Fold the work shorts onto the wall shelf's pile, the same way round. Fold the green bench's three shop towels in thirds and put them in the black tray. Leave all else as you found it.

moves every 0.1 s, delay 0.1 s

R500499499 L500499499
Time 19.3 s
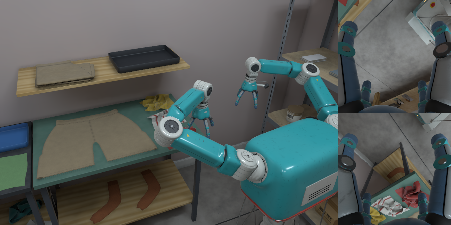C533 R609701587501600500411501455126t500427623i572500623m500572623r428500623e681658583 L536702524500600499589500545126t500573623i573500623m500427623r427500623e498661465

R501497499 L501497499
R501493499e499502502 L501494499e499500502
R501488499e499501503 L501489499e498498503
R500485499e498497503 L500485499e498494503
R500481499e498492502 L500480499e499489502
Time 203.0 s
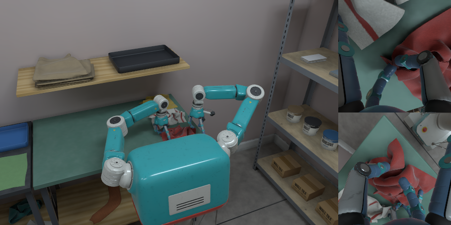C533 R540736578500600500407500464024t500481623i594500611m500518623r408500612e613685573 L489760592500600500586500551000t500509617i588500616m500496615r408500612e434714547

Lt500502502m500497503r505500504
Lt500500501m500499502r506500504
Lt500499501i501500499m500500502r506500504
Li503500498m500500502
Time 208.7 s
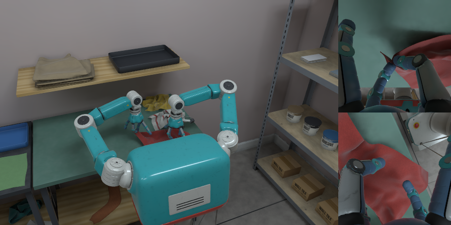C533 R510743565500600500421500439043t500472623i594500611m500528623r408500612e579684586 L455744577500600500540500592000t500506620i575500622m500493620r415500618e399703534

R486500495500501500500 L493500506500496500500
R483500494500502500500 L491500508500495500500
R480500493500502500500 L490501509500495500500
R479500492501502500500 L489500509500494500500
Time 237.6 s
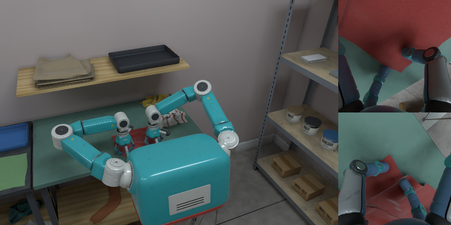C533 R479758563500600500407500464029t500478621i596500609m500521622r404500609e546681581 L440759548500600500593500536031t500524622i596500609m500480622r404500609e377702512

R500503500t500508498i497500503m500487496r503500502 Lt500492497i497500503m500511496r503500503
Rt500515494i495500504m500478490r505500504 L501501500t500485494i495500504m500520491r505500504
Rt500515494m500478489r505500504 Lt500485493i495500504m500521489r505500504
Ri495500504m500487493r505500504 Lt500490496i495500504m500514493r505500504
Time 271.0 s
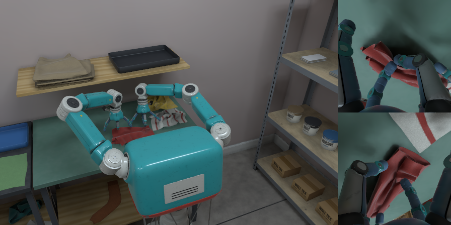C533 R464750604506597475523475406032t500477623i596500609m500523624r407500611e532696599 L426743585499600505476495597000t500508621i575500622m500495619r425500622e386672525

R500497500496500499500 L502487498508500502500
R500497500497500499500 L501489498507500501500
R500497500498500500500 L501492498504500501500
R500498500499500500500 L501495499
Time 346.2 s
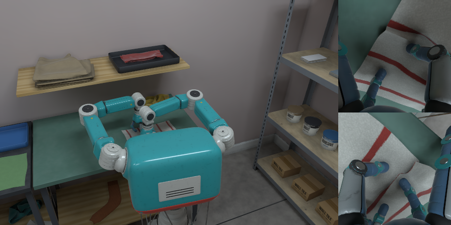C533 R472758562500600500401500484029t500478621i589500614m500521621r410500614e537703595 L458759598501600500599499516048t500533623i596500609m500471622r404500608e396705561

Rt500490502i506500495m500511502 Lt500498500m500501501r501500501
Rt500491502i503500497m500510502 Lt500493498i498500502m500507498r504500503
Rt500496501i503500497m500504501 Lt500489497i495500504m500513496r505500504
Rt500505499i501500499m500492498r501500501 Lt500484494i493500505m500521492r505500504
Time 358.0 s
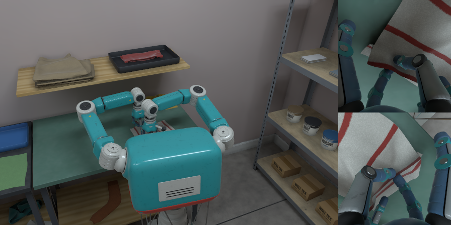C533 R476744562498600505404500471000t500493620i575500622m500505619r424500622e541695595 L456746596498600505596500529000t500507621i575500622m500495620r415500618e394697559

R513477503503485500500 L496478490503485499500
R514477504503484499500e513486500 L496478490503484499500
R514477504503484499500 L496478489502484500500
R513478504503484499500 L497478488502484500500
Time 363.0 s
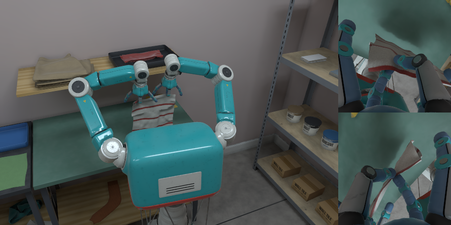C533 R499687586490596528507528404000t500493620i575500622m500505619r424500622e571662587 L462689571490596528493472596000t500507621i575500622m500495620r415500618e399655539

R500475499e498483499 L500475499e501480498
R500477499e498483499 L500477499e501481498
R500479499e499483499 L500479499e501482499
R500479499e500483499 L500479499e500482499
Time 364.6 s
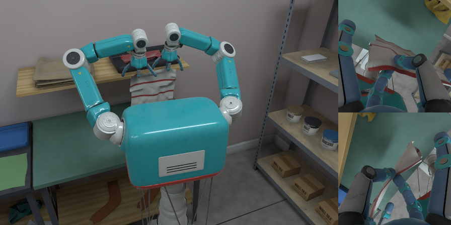C533 R499648586490596527507528404000t500493620i575500622m500505619r424500622e569628585 L462651572490596528493472596000t500507621i575500622m500495620r415500618e401618537

R501479499e499482500 L500479499e500481500
R501479500e500482500 L500480499e500481500
R500478500e499481500 L500478500e500480500
R500478499e499482500 L500478499e500480500
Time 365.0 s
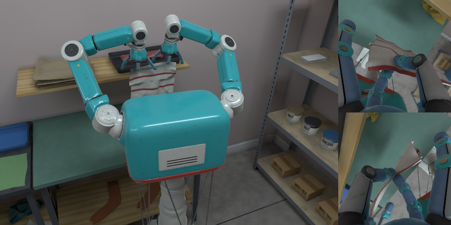C533 R499639586490596527507528404000t500493620i575500622m500505619r424500622e568620585 L462642572490596528493472596000t500507621i575500622m500495620r415500618e401609537

R500478498e499482500 L500477499e500480500
R500479499e499482500 L501478499e500481500
R500480499e500482500 L501480499e500482501
R500479499e499482501 L500480499e500481501
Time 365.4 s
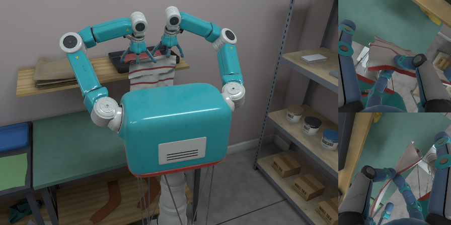C533 R499632586490596527507528404000t500493620i575500622m500505619r424500622e568614585 L462634572490596528493472596000t500507621i575500622m500495620r415500618e401603537

R500476499e499481501 L500477499e500479500
R500477499e499481501 L500477499e500480500
R501479499e500482501 L500479499e500481501
R501479499e499482501 L500479499e500481501
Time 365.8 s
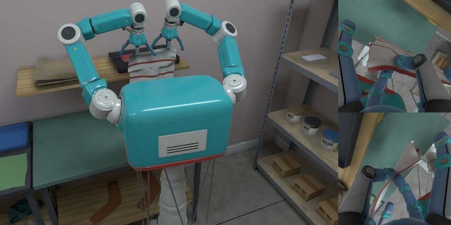C533 R498622586490596527507528404000t500493620i575500622m500505619r424500622e567606585 L462625572490596528493472596000t500507621i575500622m500495620r415500618e401594537

R500478499e499481501 L500478499e500480501
R500476499e499480500 L500476499e501479501
R500477499e499481501 L501477499e501480501
R500478499e498482501 L501478499e500480501
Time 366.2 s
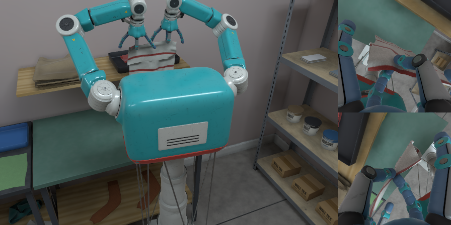C533 R499613586490596527507528404000t500493620i575500622m500505619r424500622e567597586 L462616572490596528493472596000t500507621i575500622m500495620r415500618e401585537

R500479499e498482501 L500478499e500481501
R500480499e499484501 L500480499e499482501
R501482499e499485502 L500483499e499483502
R501486499e500487502 L500486499e499486502
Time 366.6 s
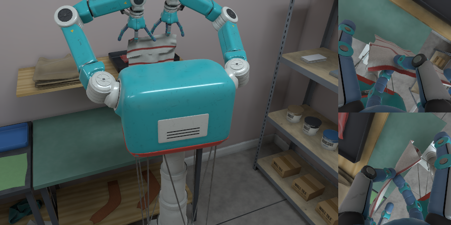C533 R499604586490596527507528404000t500493620i575500622m500505619r424500622e566588586 L462607572490596528493472596000t500507621i575500622m500495620r415500618e401575538

R500490499e500491501 L500489499e499491502
R500493499e500495501 L500493499e500495502
hold
hold
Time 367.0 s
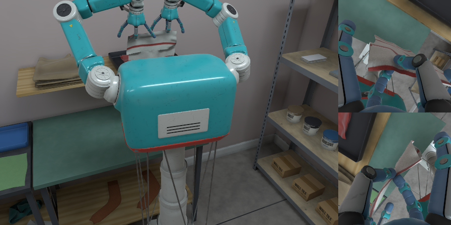C533 R498601586490596527507528404000t500493620i575500622m500505619r424500622e566585587 L462604572490596528493472596000t500507621i575500622m500495620r415500618e401573539

hold
hold
hold
R500498504 L500498504
R500498510501500500500e505495498 L499497510501499500500e502497498
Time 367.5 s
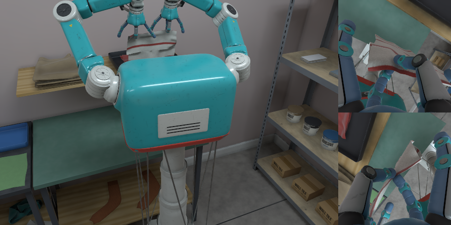C533 R498601586490596527507528404000t500493620i575500622m500505619r424500622e566585587 L462604572490596528493472596000t500507621i575500622m500495620r415500618e401573539

R499498518502500501500e508492496 L498498518502499501500e503493496
R498497523503500501500e509491496 L498497523503500501500e505491496
R497497528503500501500e508489495 L498497528503500501500e507493499
R497497532503499501500e508487493 L497497532503500501500e508498504
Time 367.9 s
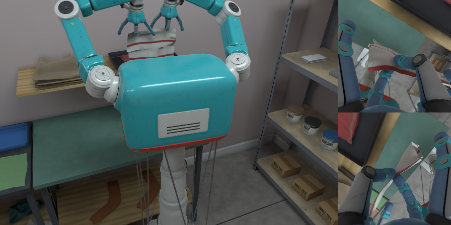C533 R498601595489595530507531405000t500493620i575500622m500505619r424500622e569583586 L461604581489595530493469595000t500507621i575500622m500495620r415500618e402570538

R497497534504499502500e506487493 L496497534504500501500
R497497533504500502500e502493496 L497497533504500501500
R497497533504500502500e497500500 L497497532503500501500
R497497533504500502500e494503502 L496497533503500501500
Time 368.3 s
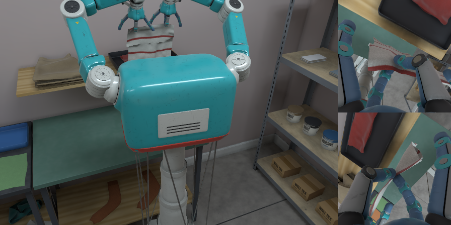C533 R496600612487593535507536407000t500493620i575500622m500505619r424500622e570578583 L459603598487593535493464593000t500507621i575500622m500495620r415500618e408571542

R497497534504500501500 L496497534504500501500
R496498533504500501500 L496497534504500502500
R495499532505500502500 L495499533505500502500
R494501532505500502500 L494501531506500502500
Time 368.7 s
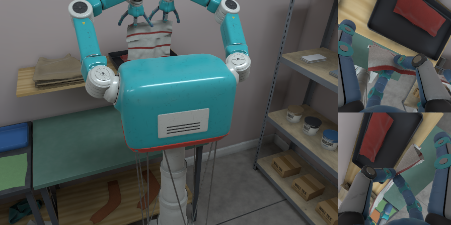C533 R494600625485591539506541409000t500493620i575500622m500505619r424500622e567580584 L457603611485591539494460592000t500507621i575500622m500495620r415500618e412573545

R492504530506500502500 L492504530507500502500
R490507527507500503500 L490507528507500502500
R493512518506500502500 L492513518505500502500
R497516509504500501500 L497516508503500501500
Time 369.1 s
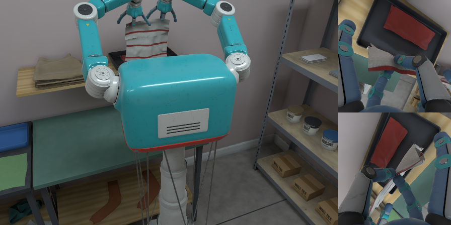C533 R490604639482586547505549413000t500493620i575500622m500505619r424500622e563584586 L453607625482586547496451587000t500507621i575500622m500495620r415500618e415577549

R499515501 L500514501502500501500
R500512498 L501511498
R501505497 L500506497
hold
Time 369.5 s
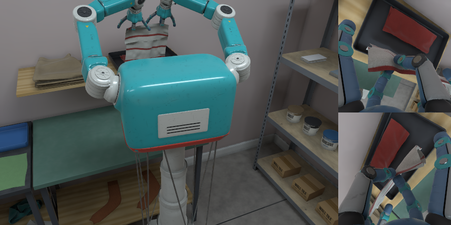C533 R490609640482585549505550414000t500493620i575500622m500505619r424500622e564587587 L453612626481585549496450586000t500507621i575500622m500495620r415500618e414579549

hold
hold
hold
hold
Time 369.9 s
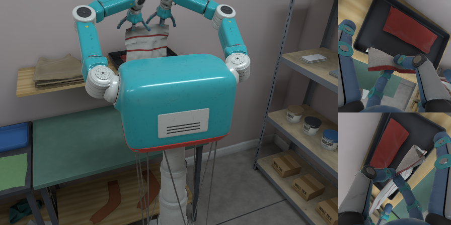C533 R490610640482585549504550414000t500493620i575500622m500505619r424500622e564587588 L453612626481585549496450586000t500507621i575500622m500495620r415500618e413579549

R501498499
hold
hold
hold
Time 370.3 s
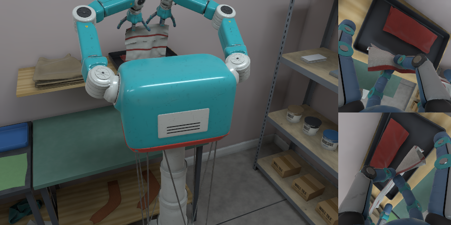C533 R490610640482585549504550414000t500493620i575500622m500505619r424500622e565587588 L453612626482585549496450586000t500507621i575500622m500495620r415500618e413579549

R500498499
hold
hold
hold
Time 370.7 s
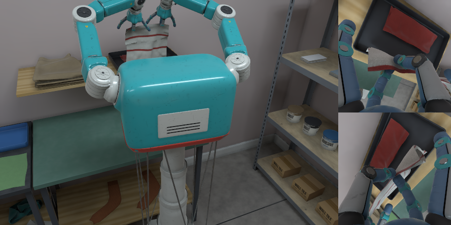C533 R490609640482585549504550414000t500493620i575500622m500505619r424500622e564587588 L453612626482585549496450586000t500507621i575500622m500495620r415500618e413579549

hold
hold
hold
hold
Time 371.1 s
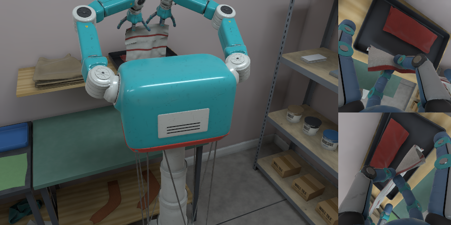C533 R490609640482585549504550414000t500493620i575500622m500505619r424500622e564587588 L453612626481585549496450586000t500507621i575500622m500495620r415500618e413579549

hold
hold
hold
R502500497 L501499497
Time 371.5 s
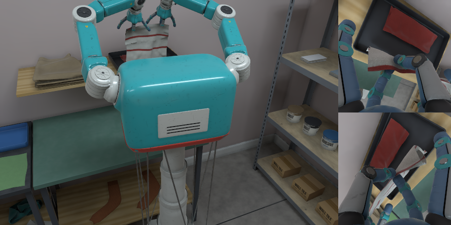C533 R490609640482585549504550414000t500493620i575500622m500505619r424500622e564587588 L453612626481585549496450586000t500507621i575500622m500495620r415500618e413579549

R503502494 L502501495
R504504491 L504502492
R504506490 L504503490
R503508491 L503505491
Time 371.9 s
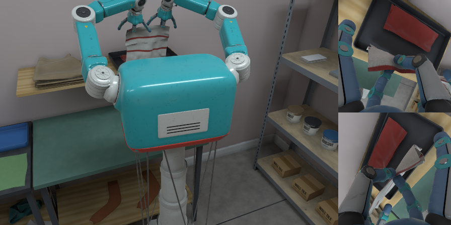C533 R492612637482585549504551414000t500493620i575500622m500505619r424500622e568588588 L455614623481585549496450586000t500507621i575500622m500495620r415500618e412579549

R502511495501500501500 L502508495501499500500
R499514503502500501500 L499512503502499500500
R497515510503500501500 L496514510503500501500
R495514513503500501500 L495515513503500501500
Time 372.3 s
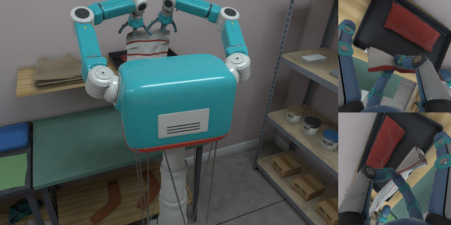C533 R492617638481584551504552415000t500493620i575500622m500505619r424500622e570590589 L455618624481584550495448585000t500507621i575500622m500495620r415500618e411581549

R494514514503500501500 L494514514503500501500
R494514513503500501500 L494514513503500501500
R495515513503500501500 L495514513503500501500
R495514513503500501500 L495514513504500502500
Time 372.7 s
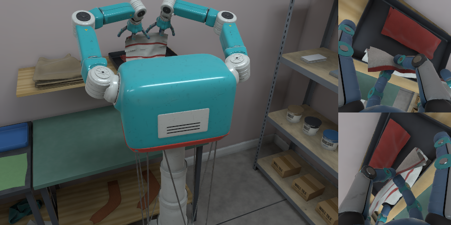C533 R489624644479581554503556417000t500493620i575500622m500505619r424500622e568595591 L452625630480582554496445583000t500507621i575500622m500495620r415500618e411585551

R495514513503500501500 L495514513
R495514513503500501500 L495515513503500501500
R495514513504500501500 L495514514504500501500
R495514513504500502500 L494514513504500501500
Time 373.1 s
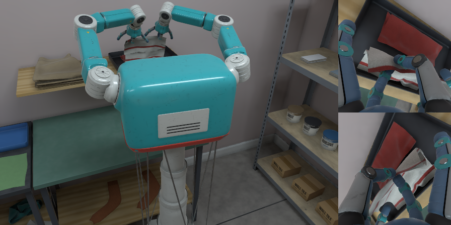C533 R486632651478578558502560420000t500493620i575500622m500505619r424500622e565601592 L449633637478578558498440580000t500507621i575500622m500495620r415500618e411590554

R495514513503500502500 L495514513503500501500
R495514514503500501500 L495514513503500501500
R495515514503500501500 L494514513503500501500
R495515512503500501500 L495514512503500501500
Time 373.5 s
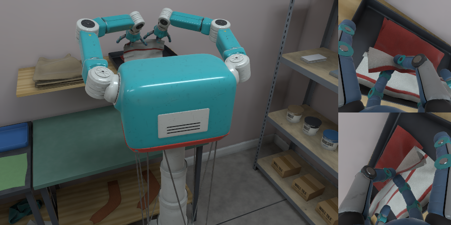C533 R484638657477576561501563422000t500493620i575500622m500505619r424500622e563604593 L447639643477576561499437578000t500507621i575500622m500495620r415500618e412594556

R497514509503500501500 L496514509503500501500
R499512503 L499512503
R501510497 L501511498
R501508496 L501509496
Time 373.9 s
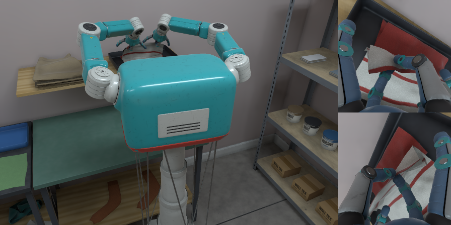C533 R483645660476573563500565424000t500493620i575500622m500505619r424500622e561609593 L446646646476574563499435576000t500507621i575500622m500495620r415500618e412599557

R501506496 L501506496
hold
R501499499
R501498499
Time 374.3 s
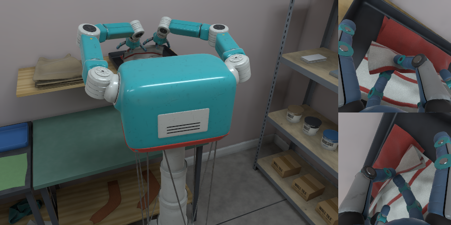C533 R483647660476573563500565424000t500493620i575500622m500505619r424500622e562610593 L446648646476574563499435576000t500507621i575500622m500495620r415500618e412600557

hold
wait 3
R501500496 L501500497
R502501493500501498500 L502501494500501499500
R503503490499501497500 L502503491499501497500
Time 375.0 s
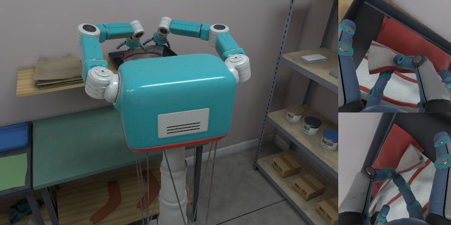C533 R484647659476574563500565424000t500493620i575500622m500505619r424500622e562610593 L446649645476574563499435576000t500507621i575500622m500495620r415500618e412600557

R502504487498501496500 L502504488498501496500
R503505485498502495500 L502505487498501496500
R503505485498502496500 L502505488498501495500
R504506486498501496500e500497500 L503505488498502495500
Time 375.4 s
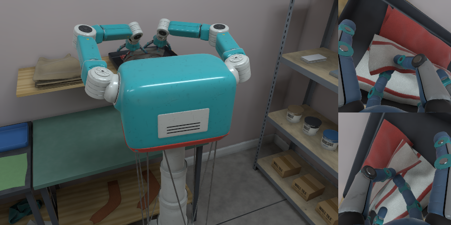C533 R485650654482576562503563423000t500493620i575500622m500505619r424500622e562610593 L447651641482576562497437577000t500507621i575500622m500495620r415500618e408600556

R504506486498501495500e500495499 L503505487498502496500
R504505486498501495500 L503505488498501496500e492499496
R503506485498501496500 L502506488498501495500
R503505486498502496500 L502505488498501495500
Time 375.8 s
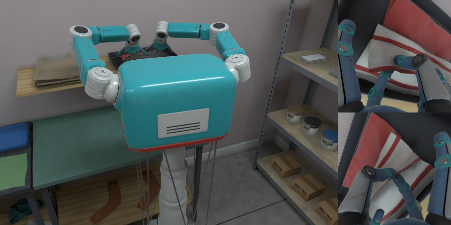C533 R487653647489579560506561421000t500493620i575500622m500505619r424500622e562608593 L449654635489580559494440580000t500507621i575500622m500495620r415500618e403601554

R503505486498502495500 L503505488498502496500
R503504488498501496500 L502503490499501497500
R502502492 L501502493499501498500
R502500496
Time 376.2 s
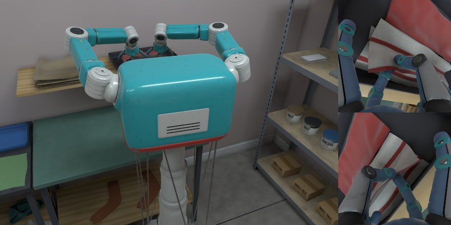C533 R488655643494581558508558419000t500493620i575500622m500505619r424500622e561608593 L449657631494581558492442581000t500507621i575500622m500495620r415500618e400602553

R501499498
L500499499
hold
hold
R500499501 L500499500m500515489
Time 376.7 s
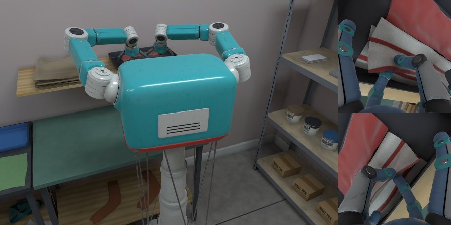C533 R488656642494581558507558419000t500493620i575500622m500505619r424500622e562608593 L450657631495582558493442581000t500507621i575500622m500495620r415500618e399602553

R499499503t500510494 L499499503t500489493i501500500m500514491
R499499503t500506497i505500497m500491495r495500498 Lt500493496i506500497m500509495r497500498
R499498501t500497501i514500492m500503501r488500494 L499498501t500501499i514500492m500498500r496500497
R500497498t500488503i515500491m500513504r484500491 L500497498t500511502i519500488m500486503r491500493
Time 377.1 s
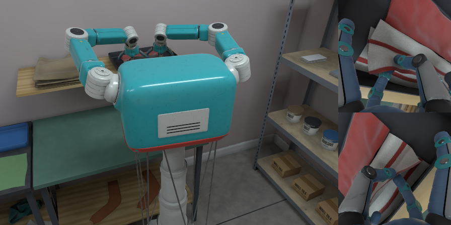C533 R487656644494581558507558419000t500493620i577500621m500505619r422500621e561609593 L449657632495582558493442581000t500508621i578500621m500495620r414500617e400602553

R501496496t500490503m500512504 L501496496t500508502i515500490m500489503
R502495494t500486502i511500492m500516503r492500494 L503494494t500514502i510500492m500483503r493500494
R503494491t500495501m500507502r494500495 L503493492t500505500m500494501r494500495
R504492489t500493500m500508500r495500496 L504492489t500508500m500491501r497500497
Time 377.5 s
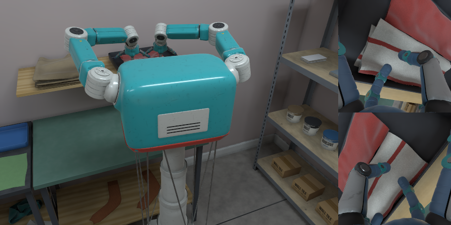C533 R488655642494581558508558419025t500480623i593500612m500519623r408500612e562608593 L450656631495582558493442581024t500519623i594500610m500482623r408500612e400602553

R505490487t500497500m500504500 L505491486t500503500m500497500r497500497
R506488485t500495500m500506500r498500498 L506489485t500506500m500493500r497500498
R506486484 L506486484t500503500m500496500
R506483485t500495500m500505500 L506482485t500505500m500494500
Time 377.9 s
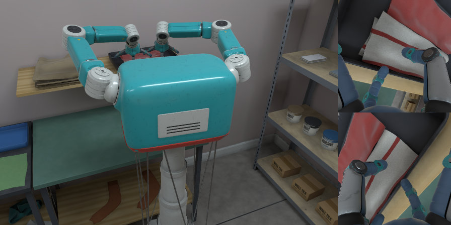C533 R490651637494581558507558419036t500475623i596500609m500524623r405500609e565606593 L452652625495581558493442581035t500525623i596500608m500476623r404500609e398599551

R505481486t500497500r498500498 L505481487
R503487491 L503487491r499500499
R501495496
hold
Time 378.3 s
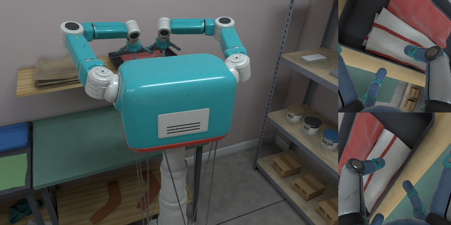C533 R492645632494581558507558419043t500472623i596500609m500528623r406500610e567602592 L453646621495582558493442581044t500529623i596500608m500471623r405500610e397595549

hold
hold
R503497497499502500500 L502497496499502500500
R505496495497504500500t500499500m500501500 L503496492497504500500t500501500m500499500
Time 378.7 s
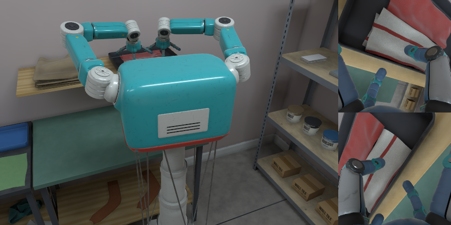C533 R492645632494581558507558419043t500472623i596500609m500529623r406500610e567602592 L453646621495582557493442581044t500529623i596500608m500471623r405500610e397595549

R508495493496507500500 L504495489496506500500
R511495490494509500500t500498500m500502500 L505494486495508501500
R514494488493511501500 L507493482493511501500t500501500m500499500
R517493486492512501500t500498500m500502500 L509492479491513501500t500502500m500498500
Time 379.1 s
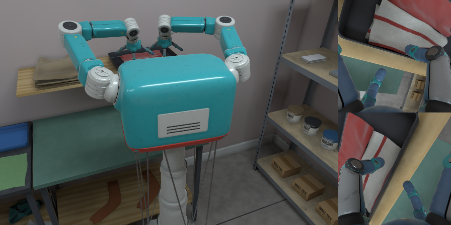C533 R497644629501586550495550414047t500470623i596500609m500530623r406500610e569600592 L456645615501586550504450586046t500530623i596500608m500470623r405500610e396594548

R518492485490514501500 L509491478490514501500e497493495
R518492485490515501500 L509491477490515501500e499493496
R518493485491515501500m500501500 L509493478491515501500
R518495485491515502500 L510495480492515502500
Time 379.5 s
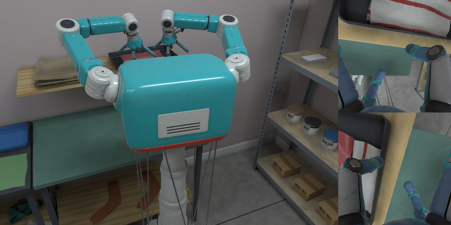C533 R505641622509593537475538411049t500469623i596500609m500531623r405500610e572599592 L460642605509593536524463589049t500531623i596500608m500469623r405500610e395591546

R517498487493516503500 L509497483493516504500
R516499489494516504500t500499500 L509499485494516504500t500501500m500499500
R515500489494516504500 L508500485495516504500
R515501489495516504500 L508500486495516505500
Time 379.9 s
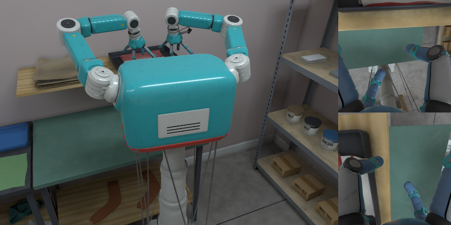C533 R511641618511596526455528415050t500468623i596500609m500532623r405500610e576600592 L463642599511596526544472585050t500532623i596500608m500468623r405500610e396591547

R515501488495516504500 L508500486495517505500
R515500488495517505500e516500498 L509500486495517504500
R515500489495517505500 L508501486495516505500
R515500489495516504500m500501500 L508501486495516505500
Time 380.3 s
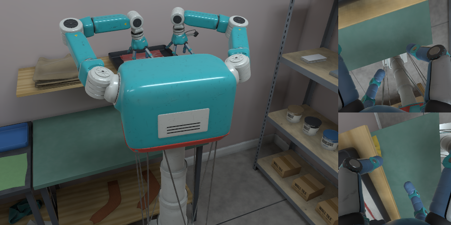C533 R517642613509598517434519428050t500468623i596500609m500532623r405500610e583601591 L467642593510598516566481573051t500532623i596500608m500468623r405500610e398592549

R515501488495516504500 L508501486495516504500
R515501488495516505500 L508500486495516504500
R514500489495516505500 L508500487496516505500
R513500490495515504500 L508500487496515505500
